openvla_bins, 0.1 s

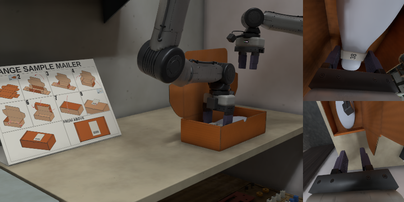R 358 -131 1456, -7 99 10, -72 -12 68, 35. L 223 79 1329, -5 99 13, 72 13 -68, 68. Base. Camera 1193, -1 -98 -20

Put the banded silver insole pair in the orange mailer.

128 128 128 128 128 128 94 128 128 128 128 128 128 196 128 128 128
